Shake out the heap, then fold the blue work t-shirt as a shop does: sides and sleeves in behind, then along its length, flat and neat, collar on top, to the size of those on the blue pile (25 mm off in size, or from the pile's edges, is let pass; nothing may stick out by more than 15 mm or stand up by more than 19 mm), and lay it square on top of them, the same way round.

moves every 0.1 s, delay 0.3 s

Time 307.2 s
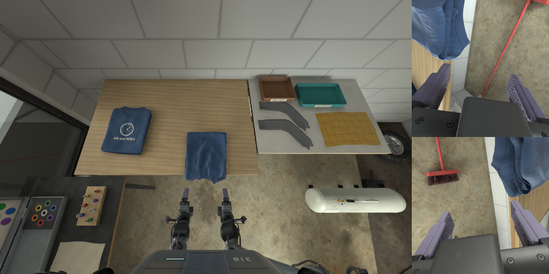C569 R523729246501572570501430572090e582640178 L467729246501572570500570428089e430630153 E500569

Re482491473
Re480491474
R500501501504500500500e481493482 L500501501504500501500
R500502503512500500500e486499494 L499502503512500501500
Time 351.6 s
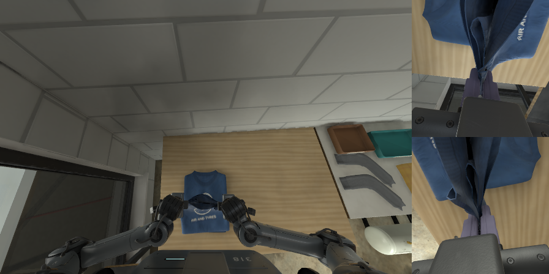C569 R520692238501600499502501600007e598639205 L465692240499600499499499400008e390637201 E500569

R501514515494500500500 L501514516494501500500
R500514514494500500500 L499515515494501500500
R501514515494500500500 L500515515494500500500
R501515514493500500500 L500514514494500500500
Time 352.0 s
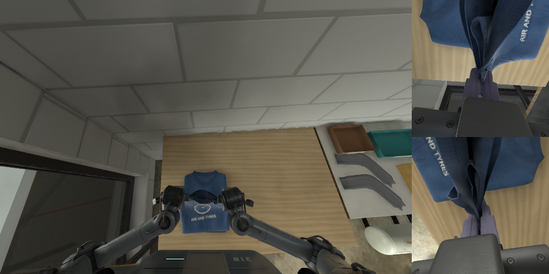C569 R520698243500600491501509600007e588643198 L465698246499600491499491400008e401642197 E500569

R501515514493500500500 L500514515494500500500
R500515513493500500500 L500515514493500500500
R501515513493500500500 L500516514493500500500
R501516513493500500500 L500516514493500500500
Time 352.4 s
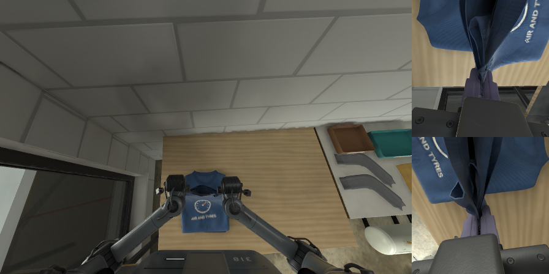C569 R521705250500598480501520598007e576647197 L465704252500598481499481402008e412646197 E500569

R500516513493500500500 L500516513493500500500
R500516513493500500500 L500516512493500500500
R501516512493500500500 L500516512493500500500
R501516512493500500500 L501516512492500500500
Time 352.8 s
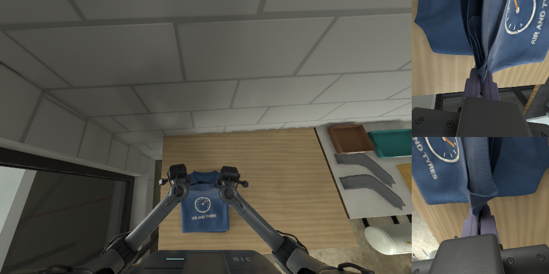C569 R521712255499595470501530595007e565649200 L465712258500595470499470405008e423649201 E500569

R501517511492500499500 L501516512492500500500
R500517511492500499500 L500516512492500500500
R500515509492500500500 L500516510493500501500
R501513508493500500500 L501514508494500501500
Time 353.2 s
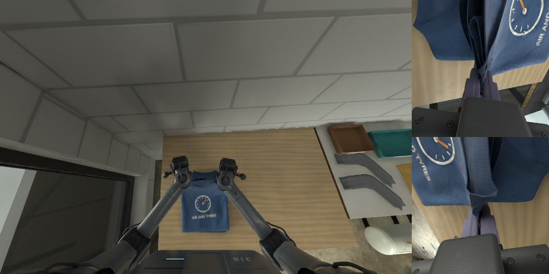C569 R521719260500591459501541591007e555649207 L465719263500591459499459409008e433649209 E500569

R501511506495500500500 L500511506495500500500
R500508504497500500500 L500507505496500500500
R500504501498500500500 L500504502
hold
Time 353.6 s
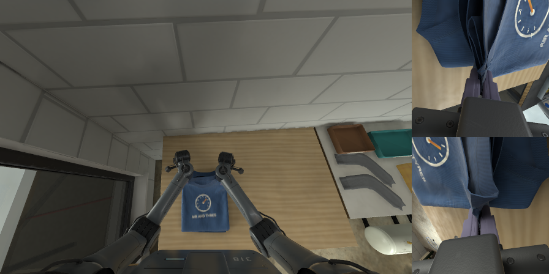C569 R521725264500586450501550586007e548649215 L466725267499586450499450414008e440649217 E500569

hold
hold
hold
R500500500
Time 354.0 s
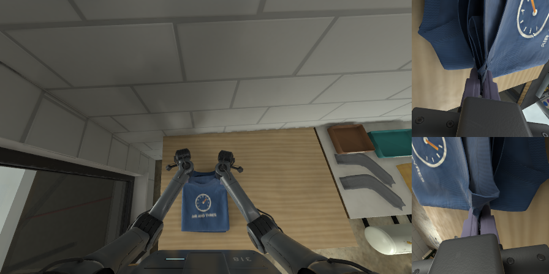C569 R521726264499586448501552586007e547648216 L466726267499586448499448414008e442648219 E500569

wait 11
Le501501494
hold
hold
Le502500496
Re499500494
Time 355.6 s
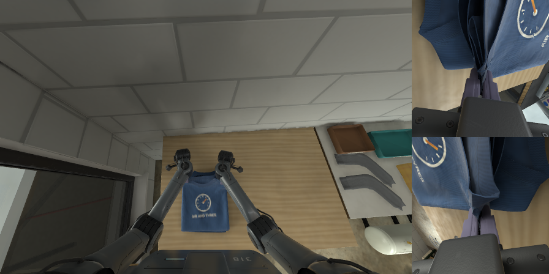C569 R521726264499586448501552586007e547648216 L466726267499586448499448414008e442648217 E500569

hold
Re498501491 L500500500
hold
Re497500493
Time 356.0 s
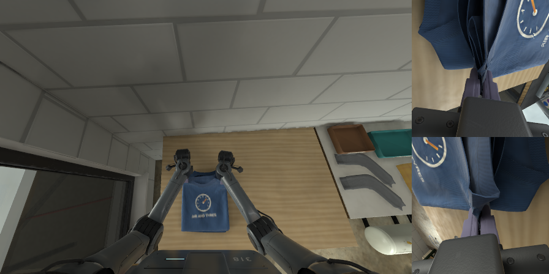C569 R521726264500586448501552586007e547648215 L466726267499586448499448414008e442649216 E500569

hold
Re495499496
R500502501499500500500 L500502501499500500500
R500505503498500500500 L501504503498500499500
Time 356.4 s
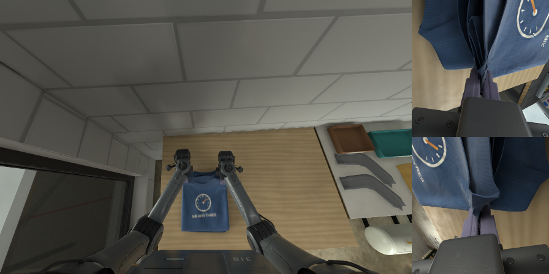C569 R521726264500586448501552586007e546649212 L466726267499586449499449414008e442649216 E500569

R500508506497500500500 L500507505497500499500
R500509506496500501500 L500509506496500500500
R500510506496500501500 L500510505496500500500
R501510505496500500500 L501510505496500500500
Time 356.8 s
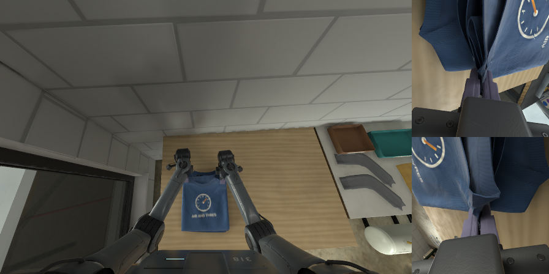C569 R521729266500584446501554584007e544648214 L466728269500584446499446416008e444648219 E500569

R500511504496500500500 L500511504496500500500
R500511505496500500500 L500511504496500500500
R499511505496500500500 L500511504496500500500
R499511504496500500500 L500510503496500500500
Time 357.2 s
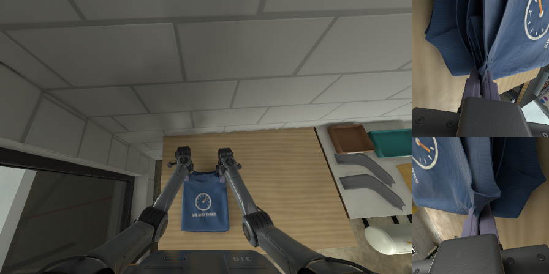C569 R521733268499581441501559581007e542647223 L466733271500581441499441419008e447646227 E500569

R500509502497500500500 L501508502497500500500
R501505501498500500500 L500506500
R500503500 L500504500
L500502499500500500500
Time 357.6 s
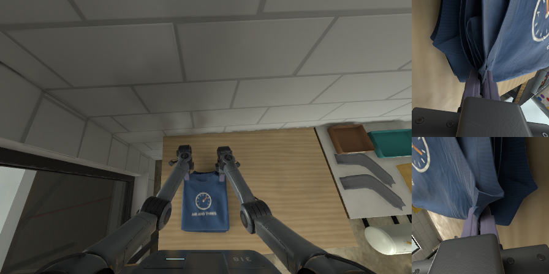C569 R521738269499577436501564577007e540644232 L466737272500577436499436423008e450643236 E500569

hold
hold
hold
hold
hold
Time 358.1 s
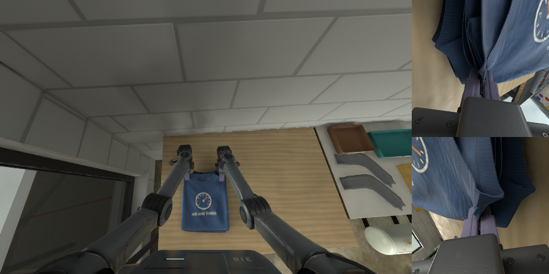C569 R521738270499576435501565576007e540643234 L466738272500576436499436424008e450642237 E500569

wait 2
R501500499501500499515 L500501499500500500514
R502499499 L499500498501500501500
R502498500 L499498499
R501497500 L500497499
hold
R500499500
hold
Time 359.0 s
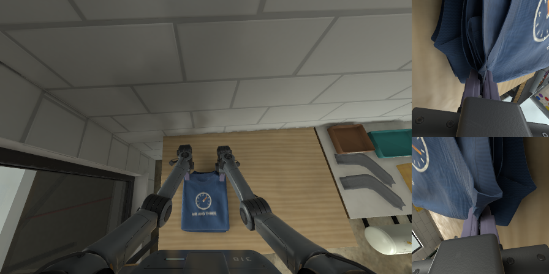C569 R521737270499577436501564577017e541644232 L466737272499577436499436423010e450643236 E500569

hold
hold
R500499505 L500499505
R500498511502499500500 L500498512502501500500
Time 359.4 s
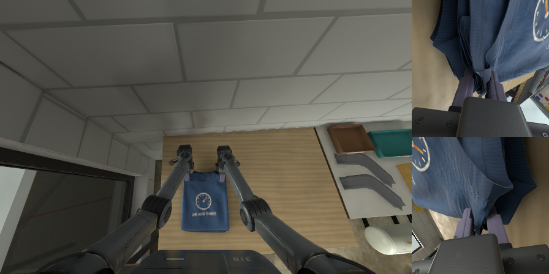C569 R521737270499577436501564577022e541644232 L466737272499577436499436423022e450643236 E500569

R499498518505499500500 L500497519505501499500
R499500521507500500500 L500499521506500499500
R499501524508500500500 L499501523508500500500
R500500526509500500500 L500500525510500500500
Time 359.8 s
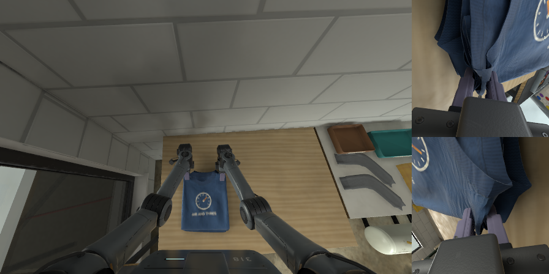C569 R521736273500578438501562578022e541643234 L466736275499578438499438422022e450642238 E500569

R500498524511500501500 L499498523511500500500
R500495522514500501500 L499495522513500500500
R501490516514500500500 L499491516514500500500
R502486509513500500500 L499486509514500500500
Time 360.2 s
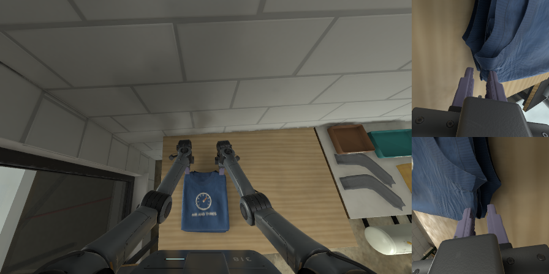C569 R521736284500586448501552586022e541643236 L466736286499586449498449414022e450642239 E500569

R501484504513500500500 L499483503513500500500
R502482500512500500500 L499482499512500500500
R501482497510500500500 L499482496510500500500
R502483496509500500500 L498483494509500500500
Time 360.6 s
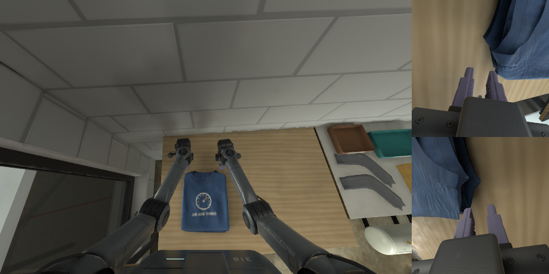C569 R522731290500595468501532595022e545647225 L466731292500595468498468405022e446646227 E500569

R501486495507500500500 L499486493507500500500
R501490494505500500500 L500490493505500500500
R500495497 L500495497
hold
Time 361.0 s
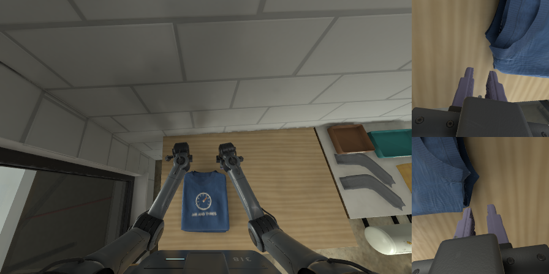C569 R523723289500598483501517598022e550649213 L465723290500599483498483402022e441649215 E500569

L500500500
hold
hold
hold
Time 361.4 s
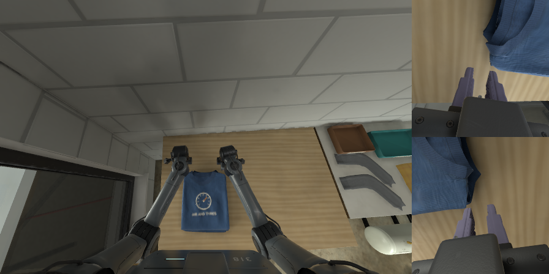C569 R523721288500599486501514599022e551649211 L465721289500599486498486401022e439649213 E500569

R505499495501500500510 L495500495501500500510
R510499490503500500528 L490499489502500500528
R515500483504500500500 L486499482503500500500
R518499481504501500540 L483499479504500500540
R519498479504501500500 L481499477505500500540
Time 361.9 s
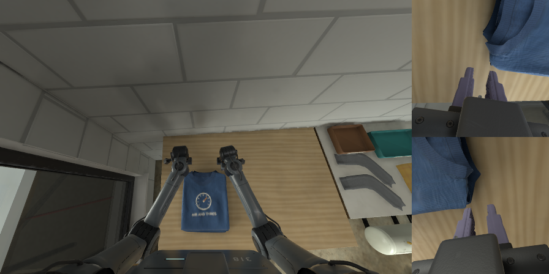C569 R524721287500599487501513599022e552649208 L463721287500599487498487401022e438649210 E500569

R519498479504500500530 L480499478505500500540
R520499479505500499500 L480498478505499500537
R519499480505500499512 L482498479504499500530
R514499485503500500500 L486499483503500501500
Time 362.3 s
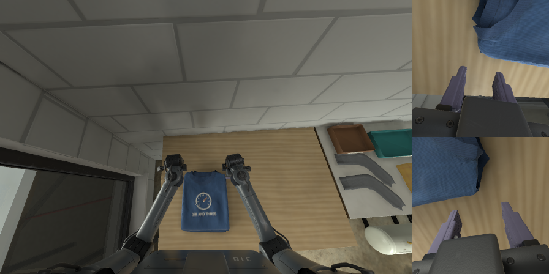C569 R532720278500600493501507600075e558649195 L456720278500600493498493400056e433648195 E500569

R509499491502500500500 L490500490502500501500
R504499497 L495500496501500500500
hold
hold
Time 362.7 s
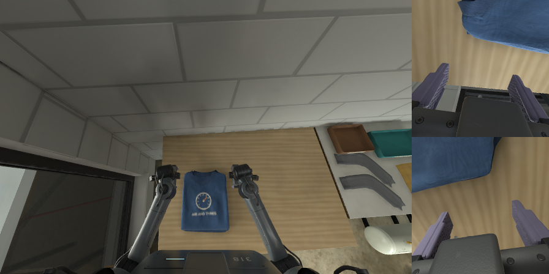C569 R539720270500600499501501600094e562646185 L449720270500600499499499400094e431646185 E500569

hold
R499498489 L500498490
R499497478 L501496478
R499496466 L500495466e494490472
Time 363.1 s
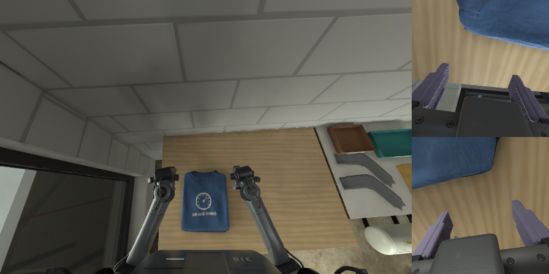C569 R539719270500600500501500600094e563646184 L448720269500600500499500400094e431646184 E500569

R499494460 L500494461e493486466
R499493457 L501494457e491483464
R498494456500500501500 L500493456
R498494457 L501493458
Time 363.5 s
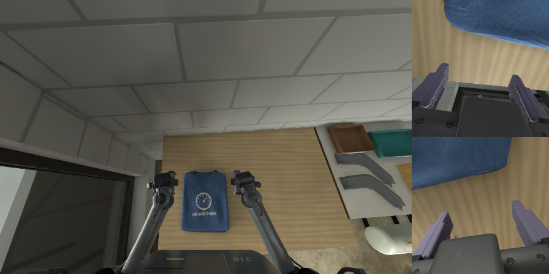C569 R539718259500600500501500600094e568642173 L448718259500600500499500400094e428642172 E500569

R498494459 L500494460
R500495469 L500495469
R500496480 L500496480
R499498490 L500498491
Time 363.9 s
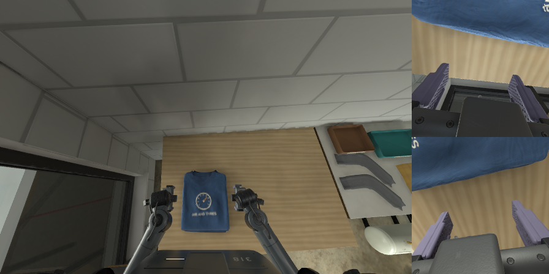C569 R538715239500600500501500600094e580633162 L448715240500600500499500400094e423632158 E500569

L500500497500501500500
hold
hold
R501497486 L500497486e503490487
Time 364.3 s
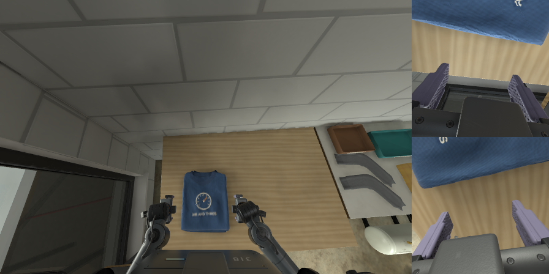C569 R538713232500600500501500600094e585630160 L448713232500600500499500400094e422628153 E500569

R502494472 L499494471
R504493464e531481498 L499493463500499500500
R502492467e531483503 L498493466
R502492467 L499493467
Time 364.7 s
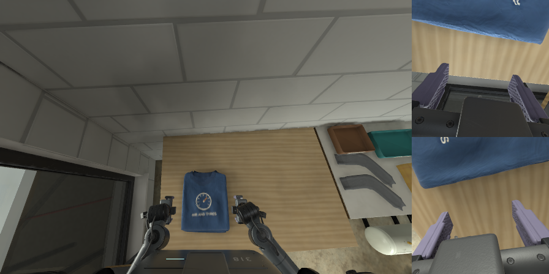C569 R538712228500600500501500600094e591626159 L448712228500600500498500400094e422624148 E500569

R503493469 L499493468
R501496481 L499496481
R500499494 L499499494
hold
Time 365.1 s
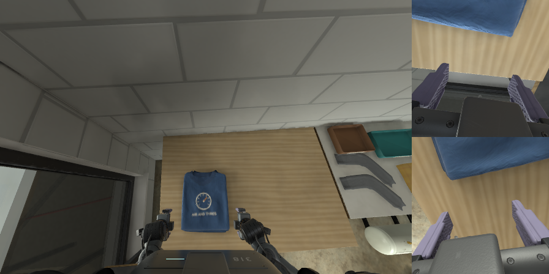C569 R539709213500600500501500600094e604619162 L447709212500600500499500400094e420611138 E500569

hold
hold
hold
R497501510500500500496 L503501510500500500496e504510506
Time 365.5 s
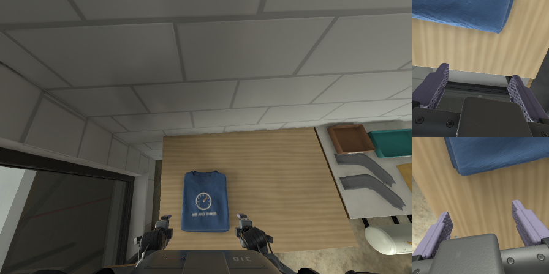C569 R539708210500600500501500600094e605618163 L447708209500600500499500400094e420610137 E500569

R494502521 L507502521e503522515
R492504533 L510504534e498534527
R490506538500500500496 L511506539e494541537
R488508541 L512507542500500500496e494541542
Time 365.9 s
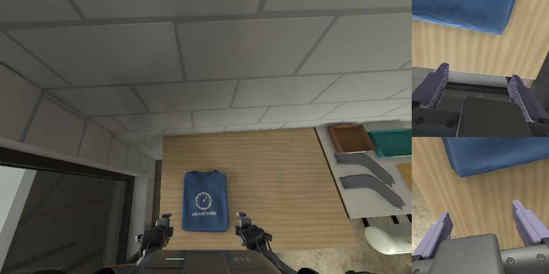C569 R538709214500600500501500600090e602621163 L448709214500600500499500400093e421614140 E500569

R489509541500500499496 L512508541e497536543
R488509541 L512509540500500500496e502531541
R488510541500500500496 L513510541e509526538
R488511539 L512511540500500500496e514522535
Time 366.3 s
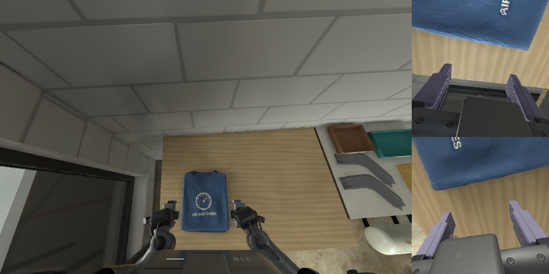C569 R533712231500600500501500600082e589632166 L453712231500600500499500400086e419631158 E500569

R488512539500500500496 L511511539
R488513542 L512512541500500500496
R486514543500500500496 L513513543
R486515540 L512516541500500499496
